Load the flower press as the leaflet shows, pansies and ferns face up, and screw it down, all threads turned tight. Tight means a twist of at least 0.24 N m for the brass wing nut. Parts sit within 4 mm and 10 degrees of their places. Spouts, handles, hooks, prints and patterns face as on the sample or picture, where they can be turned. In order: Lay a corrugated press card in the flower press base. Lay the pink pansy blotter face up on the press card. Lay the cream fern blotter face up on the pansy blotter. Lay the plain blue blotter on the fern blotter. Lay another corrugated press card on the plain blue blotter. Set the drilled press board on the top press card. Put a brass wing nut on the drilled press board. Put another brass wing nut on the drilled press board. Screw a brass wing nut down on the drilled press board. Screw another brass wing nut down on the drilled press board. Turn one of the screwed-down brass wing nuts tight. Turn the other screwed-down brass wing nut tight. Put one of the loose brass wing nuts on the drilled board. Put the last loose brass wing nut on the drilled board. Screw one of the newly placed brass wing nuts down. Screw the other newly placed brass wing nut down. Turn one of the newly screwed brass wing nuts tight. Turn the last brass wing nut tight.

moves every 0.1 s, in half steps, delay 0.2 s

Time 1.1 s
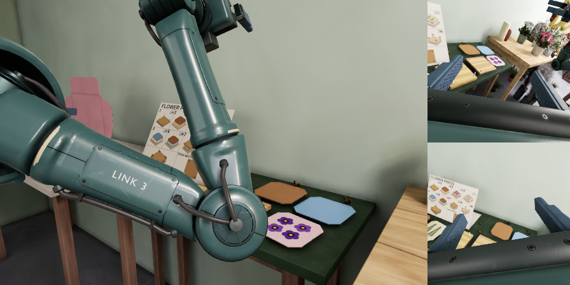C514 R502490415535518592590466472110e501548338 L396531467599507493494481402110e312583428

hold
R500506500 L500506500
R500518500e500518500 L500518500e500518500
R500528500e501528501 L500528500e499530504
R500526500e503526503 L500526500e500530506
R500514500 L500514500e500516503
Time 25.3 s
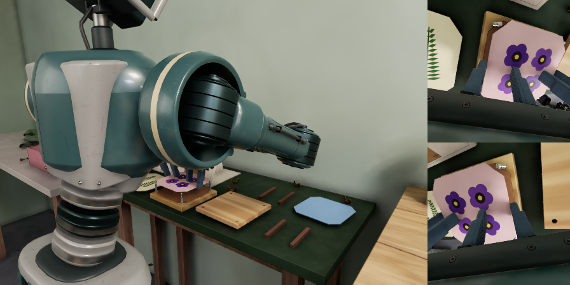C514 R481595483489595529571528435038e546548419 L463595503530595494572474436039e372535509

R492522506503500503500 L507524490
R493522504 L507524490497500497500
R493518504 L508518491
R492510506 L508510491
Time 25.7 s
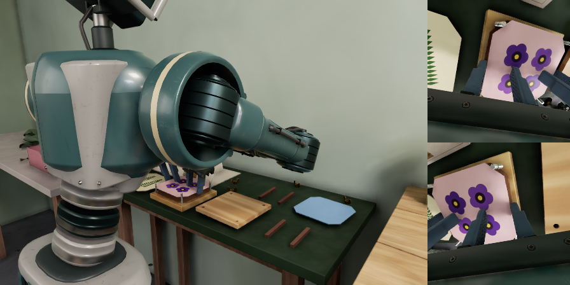C514 R481599483489595529571528435039e545550418 L463599503529595494572474435039e372537509

R492502506
hold
hold
R496498504 L504500496
R500498503 L503500500
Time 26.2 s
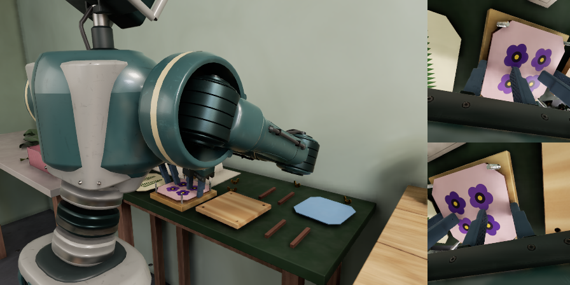C514 R481602483490595529571528435038e545551418 L463602503529595494572474436039e373538509

R501500499 L500500500
R503500497 L499498501
R504500496 L497498503
R504500496 L496500504
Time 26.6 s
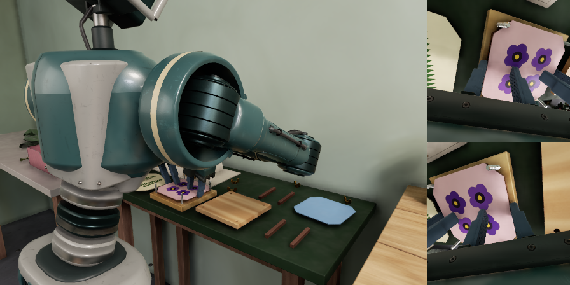C514 R481602483488595530571529435037e546551417 L463602503530595493571472435038e372538509

R503500497
L499500501
hold
hold
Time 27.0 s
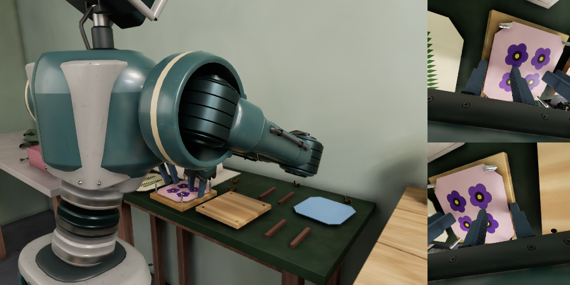C514 R482601482488594531570530436037e547551416 L462602504530595492571472436038e371537508

R501486501e504488504 L500486500
R500472500e507480507 L500472500e497484503
R500456500 L499458499
R500450500 L499452499500502500500
R499456499 L499458499499502499500
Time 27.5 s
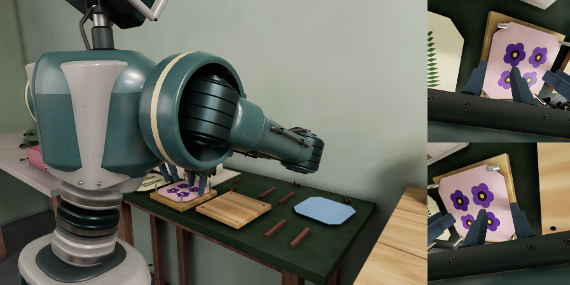C514 R482599482488594531570530436037e547549417 L462599504531595492571472436038e371536509

R499472499500502497500 L499472499
R499486499 L499488499499502499500
hold
L500500500
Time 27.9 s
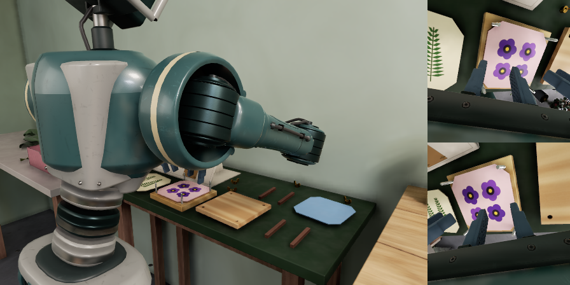C514 R482590482489595531570529435037e548545418 L462590503531595492571471435038e370533509

hold
hold
B500504500
B501511500
B503518500
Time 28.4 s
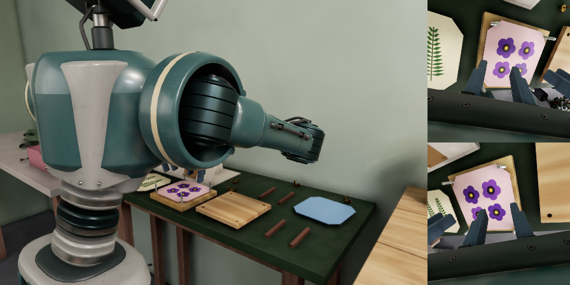C514 R482589482490595531570529435037e548545419 L462589503532594491570471435038e369532508

B504524500
B505529500
B505532500
B505532499
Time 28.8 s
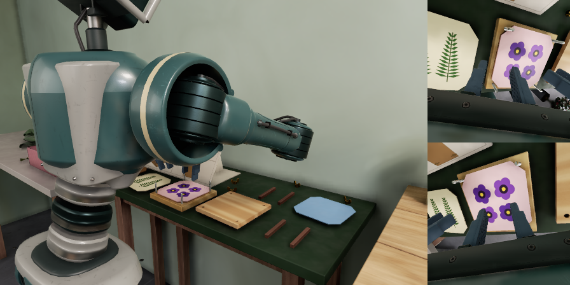C514 R476589489490595531570529435037e543545424 L456589510531595491570471435038e365532514

B505531499
B504528500
B504524500
B503518500
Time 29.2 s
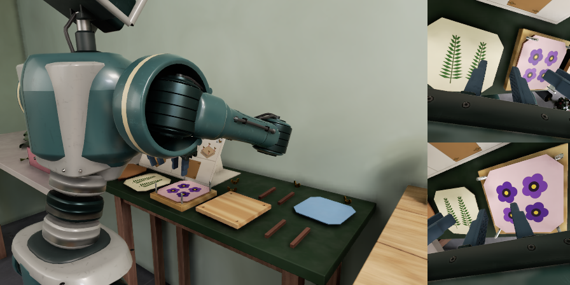C514 R467589499490595531570529435037e534545435 L447589521532594491570471435038e356532525

B502511500
hold
hold
hold
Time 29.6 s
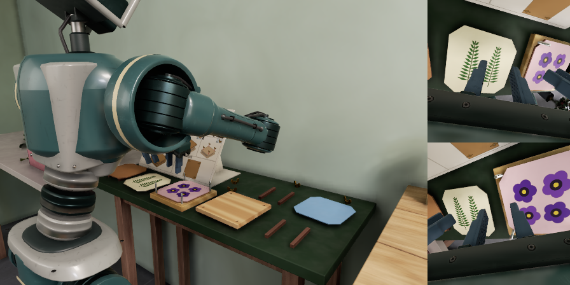C514 R462589505490595531570529435037e528545441 L442589526532594491570470435038e350532531

hold
hold
R485502505500502500500 L486500506500502500500
R466502512500504500500 L469502515500504500500
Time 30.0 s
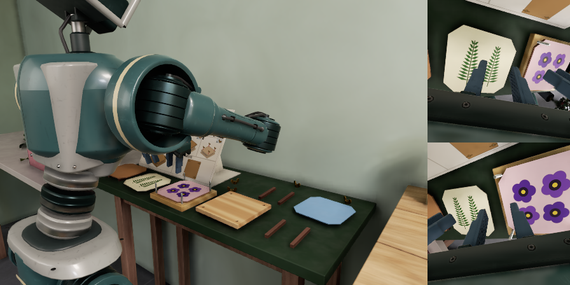C514 R463589504490595531570529435037e528545441 L442589526532594491570471435038e350532531

R443506520500506500500 L450508527500506500500
R433514525500506500500 L439514533501508501500
R441530522500506500500 L447528527501506501500
R458542515 L462540519500504500500
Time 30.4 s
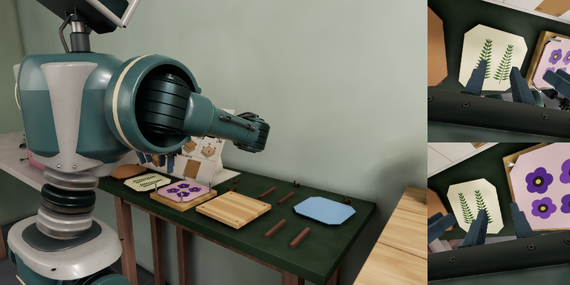C514 R453590508491595531568529432037e523546446 L434591530531595490568471432038e344530528

R476538511500502500500 L478538512
R487526505 L487528507
R494514500 L494514503
L500504500
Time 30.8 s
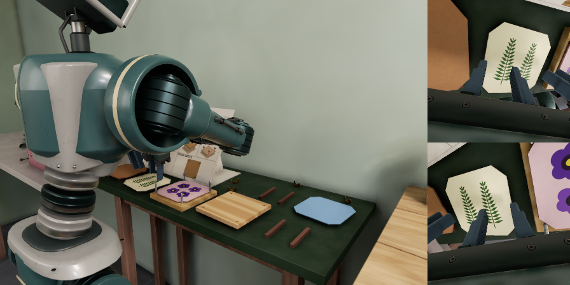C514 R445598511492595531566529431037e513549451 L426598534530595489566471430038e339527524

hold
R500500500
L500500500
hold
R500506500 L500506500
R501516499 L500516500
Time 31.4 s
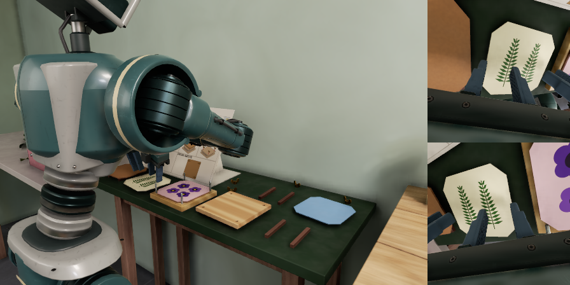C514 R445599511492595531566529431037e513550451 L426599534530595490566471430038e339527524

R501522499 L499522499
R501524499 L499524499
R500522500 L500522500
R499518501501500499500 L501518499
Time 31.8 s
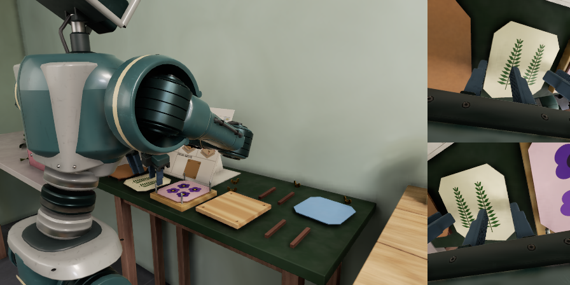C514 R445602511492595532566529431037e513552450 L426603534530595490566471430038e339528524

R496512504 L503510497
R495506506 L505504494
R495500506 L508500494
R493500507 L510500493
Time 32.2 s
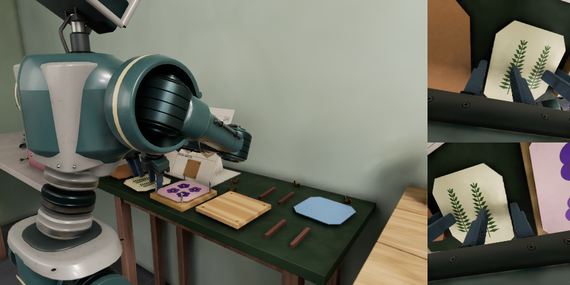C514 R444606511492594532566529431037e512553450 L426606534530595490566472430038e340530525

R492500509 L508498491501500499500
hold
hold
hold
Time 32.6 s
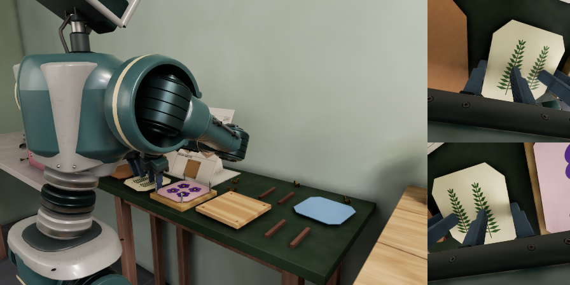C514 R444606512493595531566527430038e510553451 L427606533529595491566473430039e341530525

R493482504 L508484491
R493462504 L508466491
R492444506 L505448491
R494436503 L508440488
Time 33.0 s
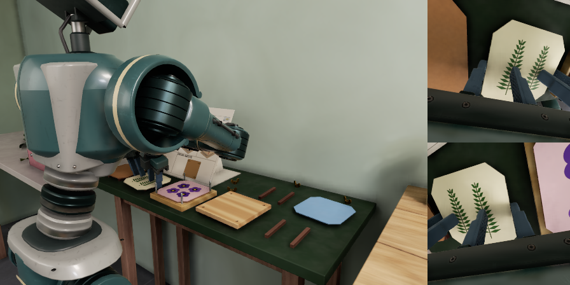C514 R444604512494595531566527430038e510553451 L427604533529595492566473430039e340530525

R512440490503498503500 L525444477
R532452475502496504500 L544456459497500497500
R551472460502496504500 L561476444497498497500
R564488450503494503500 L573490434497496497500e560534535
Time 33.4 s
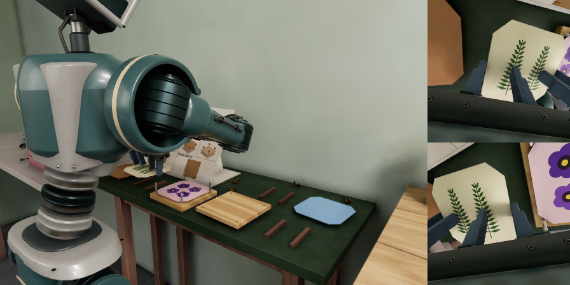C514 R447592510493595531567527431038e513547452 L430592531530595492567473430039e339527525

R566498447503494503500 L577498433497496497500e573540536
R566498447503494503500 L576498431497496497500e582540533
R568498446503494503500e564490426 L577500430497496497500e590540530
R566500447503494503500 L576500431497496497500
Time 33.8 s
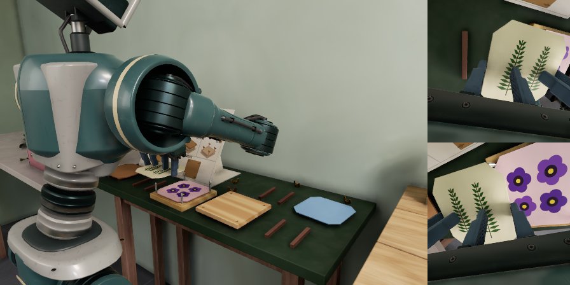C514 R462590498492595530569527433038e527547441 L444590519530595493569473433039e351534532

R557502454 L568502440
R546506460501496501500 L558506447
R532510472 L546510460497500497500
R518510484 L532510472
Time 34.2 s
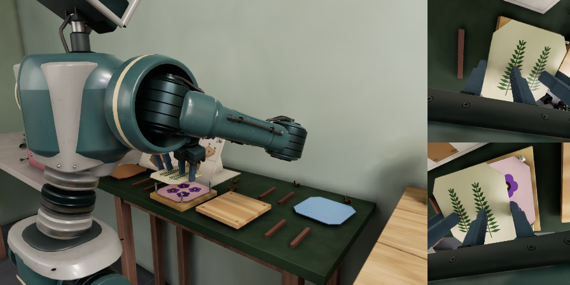C514 R476591487491595530571527435038e540545425 L459591506530595494571474435039e370542537

R505506494 L519506482
hold
hold
hold
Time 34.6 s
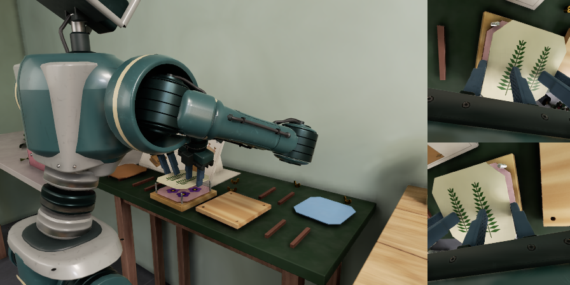C514 R481593483491595529571527435038e543545417 L463593502530595494571474435039e379546537

R492504506504498504500 L504504493497500497500
R492510506 L504510493
R492512506 L504514493
R493514504 L507514493
R493518504 L507518493497500497500
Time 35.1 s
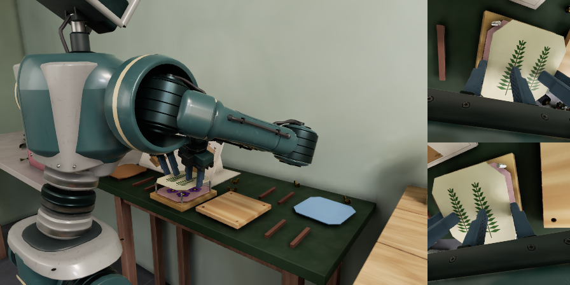C514 R481594483490595530571527436038e543546416 L463594502530595494572474435039e379546537

R493522504 L507522493
R492524506 L507524493
R493522504 L507522493
R493512504 L507512493
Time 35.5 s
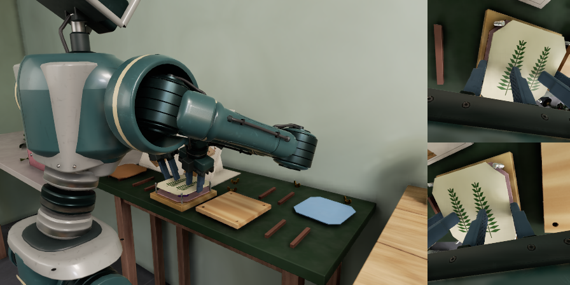C514 R481598483490595530571528436038e543548416 L463598502529595494572474436039e378548536

hold
hold
hold
R494498503 L504498496
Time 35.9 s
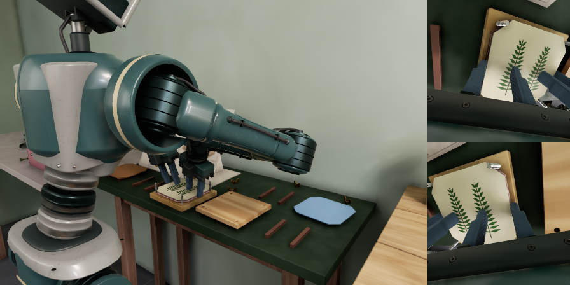C514 R481602483490595530572527436038e542549415 L463602502529595494572474436039e378550535

R497498503 L501500499
R500500500 L500500500
R500500497 L500500500
R501500496 L496500502
R504500496 L494500503
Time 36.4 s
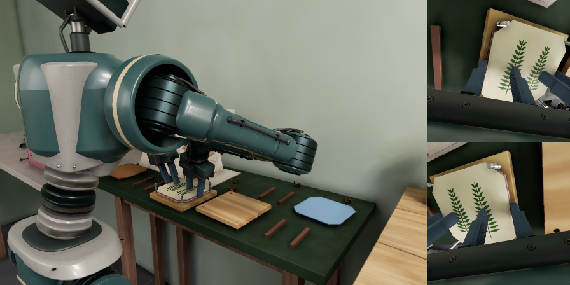C514 R481602483489595531572529436037e543549414 L463602503530595493571473435038e377549535

hold
hold
hold
R500488500 L499490501
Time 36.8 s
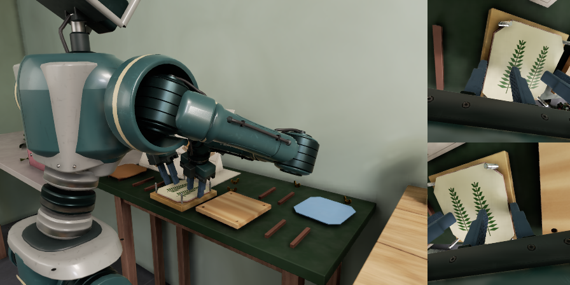C514 R482602482489594531571529436037e543549413 L462602503531595493571472435038e376549535

R500472500e507482504 L499478501
R501456501e509472511 L500466500
R500446503500502497500 L500458500
R497456506498504490500 L500456503504500496500
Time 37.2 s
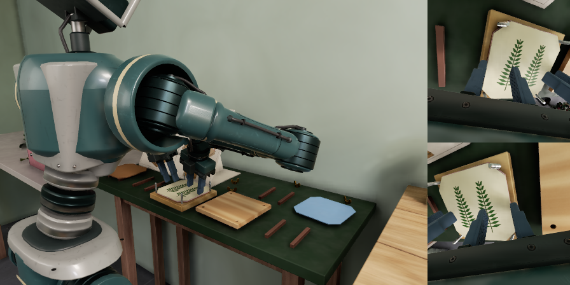C514 R482598482489594531571529436037e544548413 L462598503531595493571472436038e376548536

R496472507498504484500 L500466506507500493500e492480506
R496486507500504486500 L500478506505498491500
R499492504500504492500 L500488503503498494500
R500498503498502496500
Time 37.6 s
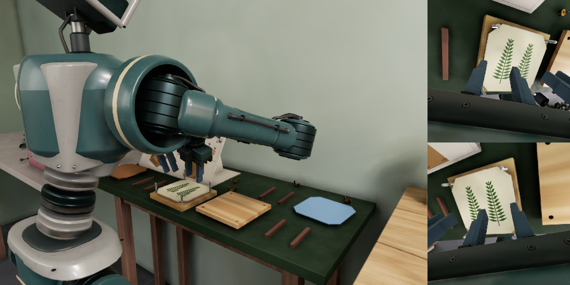C514 R481589483497595531572523435037e543542419 L462590504534594496570471435038e376545537

L501498501501500499500
R500500500
hold
hold
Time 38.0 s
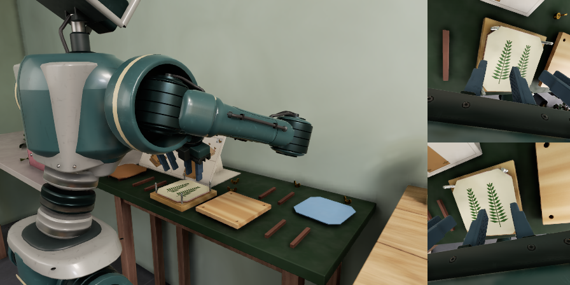C514 R481589484501595530572521433037e542542422 L463589504536593497570471435038e375544537

B500497500
B499492500
B498486500
B497480500
B497475500
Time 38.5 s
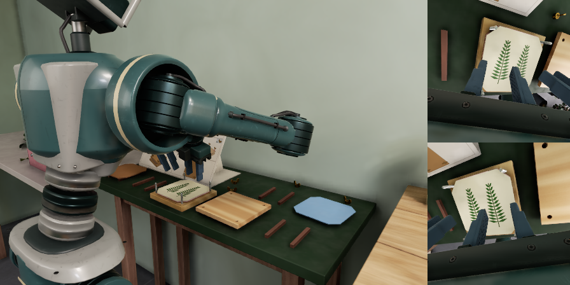C514 R482589483501595530572521433037e543542421 L463589503537593497570471435038e376544536

B497472500
B496469500
B496467500
B496466500
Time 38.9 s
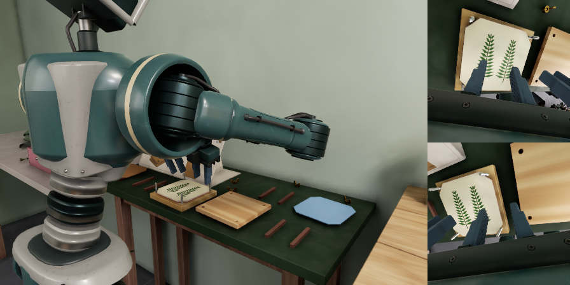C514 R489588475501595530572521433037e550542414 L471589495537593497570471435038e383544528

B495465500
B495466500
B496467500
B497469500
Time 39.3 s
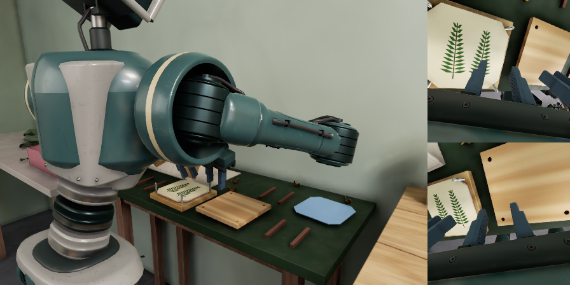C514 R500589464501595530572521433037e561542402 L481589484536593497570471435038e393544517

B497473500
B497478500
B497483500
B498488500
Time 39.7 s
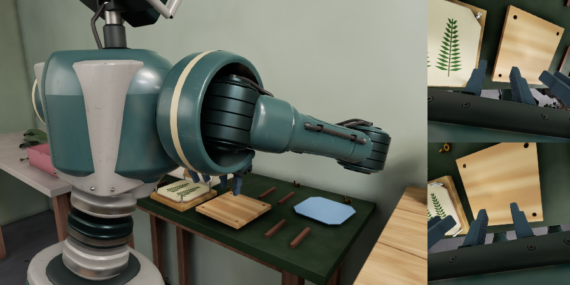C514 R509589454500595530572521433037e570542392 L491589474536593497570471435038e402544507

B499493500
hold
hold
hold
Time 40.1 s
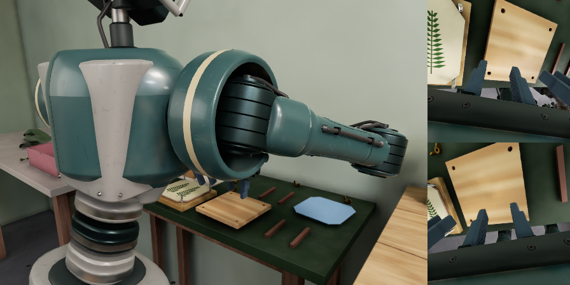C514 R513588449500595530572521433037e574542388 L494589469536593498570471435038e406544502

hold
hold
R517500500500500500516 L517500500
R537502499 L537500502
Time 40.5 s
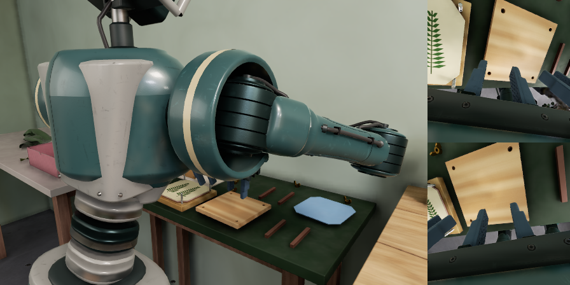C514 R513588449501595530572521433037e574542388 L494589470536593497570471435038e406544502

R562502501500502500500 L562502501500502500500
R579502501 L581502502
R591502500500502500500 L592502502500502500500
R595504499 L596502503500504500500
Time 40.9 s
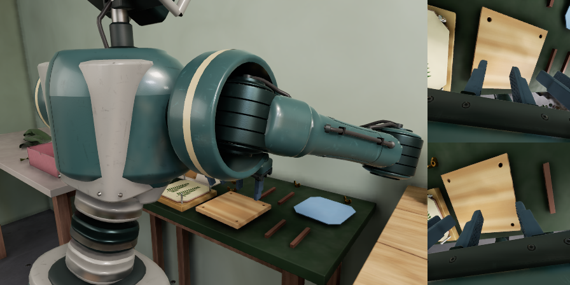C514 R523589449501595530571521433053e577540382 L504589470536593497570471434038e414546503

R596504500500502500500 L598502501
R593502500500502500500 L596502500500502500500
R593502500500502500500 L596502503501502499500
R596502500501504499500e507482463 L598504501501502499500
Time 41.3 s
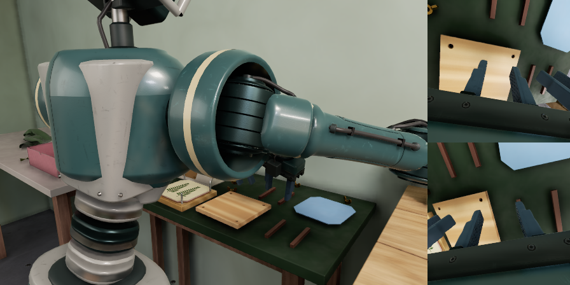C514 R544590450501595530570521432053e581538369 L526590470536593496568471433038e434547501

R596504500 L598504501500502500500
R593504500500502500500 L596504503500502500500
R593504500500502500500 L596504503501504499500
R592506499 L595506501
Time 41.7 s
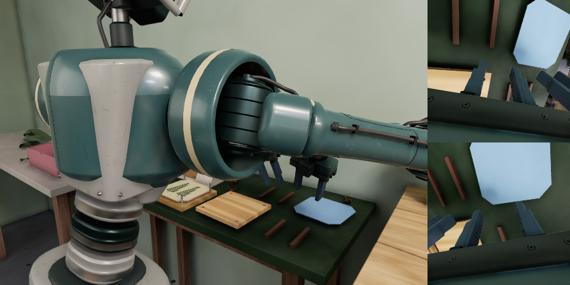C514 R565590450502595530569521431053e583534360 L547591471535594496567472432038e453546494

R579520501500502500500 L581520502
R561532500 L562532501
R537534499 L540536502
R518530501500502497500 L520532502
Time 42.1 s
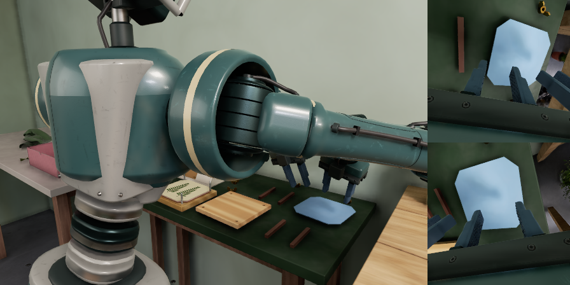C514 R583594450501596529568521430053e583534358 L566593472535594496566473430038e470543483

R507518501 L506518503
L501506501499502499500
hold
L500500500500500500500
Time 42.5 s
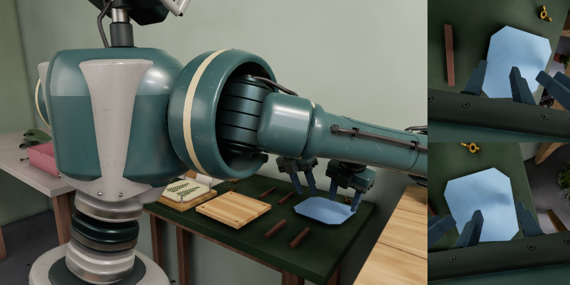C514 R587599450502596529568520429053e582536358 L570599472536593497566472430038e475544477

R500502500 L500502500
R499510499 L499510501
R499522499 L499520501503500500500
R499526501 L499526501
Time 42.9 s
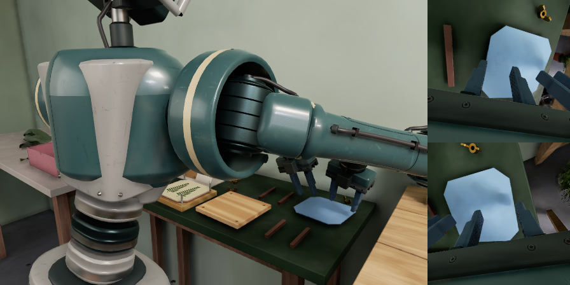C514 R587599450503596529568520429053e582536358 L570599472536593496566472430038e475545477

R499526501 L500526497
R499522499 L501520499
R499514501 L503514497
R496508504 L504508496
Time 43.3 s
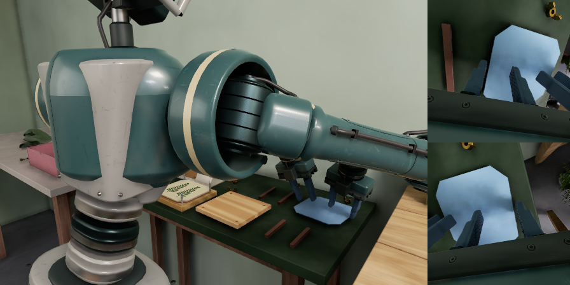C514 R587604450502596529568520429053e582539359 L570604472536593497565473429038e475547476

R495504506 L505504494
R493500507 L507500493
R492500509 L508500491
hold
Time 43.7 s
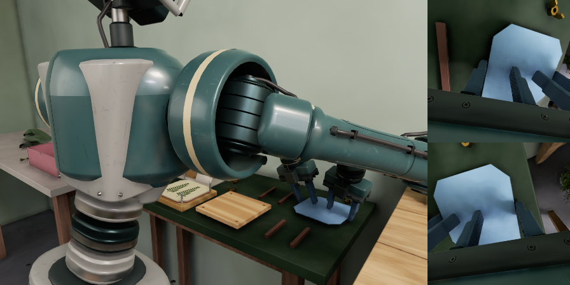C514 R586606451503596529568520429054e582540360 L571606471536593497565473429038e476547475

hold
R492480506 L505480491
R492458506503498503500 L505458491
R490438507 L503438491
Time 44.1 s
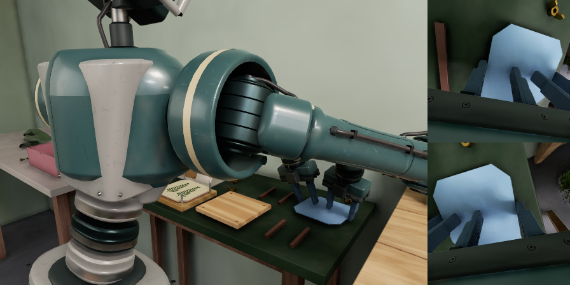C514 R586606451504596528567519428054e581540360 L571606471535594498566474429039e477547474

R482432510 L493432496
R453446521e505478513 L465444505
R422468531503496503500 L434466515497500497500
R403482535 L414482521497498497500
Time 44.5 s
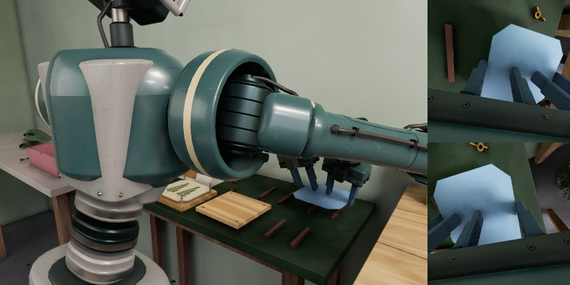C514 R584594451503596529567519428054e583536359 L569593472535594499566474430039e476542478

R396492537 L407490523
R394498537501496501500 L404496523499500499500
R394498537 L404498523499500499500
R395496538502496504500 L406498524
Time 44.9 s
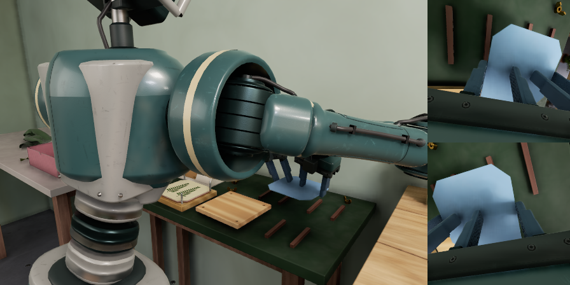C514 R565591458503596529568519429054e582535367 L550590477535594499567474431039e459544492

R394496537 L404500523496498499500
R395498536503496503500 L404498523
R395498536e471506569 L407498523499500499500
R395498536503496503500 L406498524499500499500
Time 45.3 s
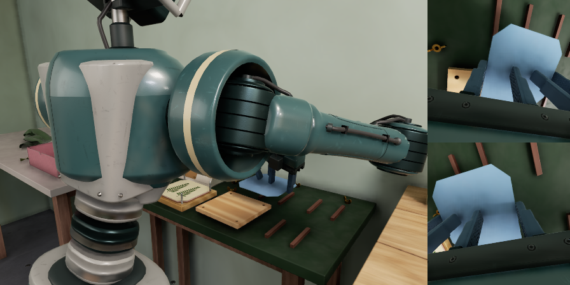C514 R544591465503596529569519431054e578538380 L528591484535594499568473432039e438546501

R396496537 L407498523497498497500
R396498537 L406500521
R395498536502496504500 L404500523499500499500
R395496536 L407498523499500499500e399468487
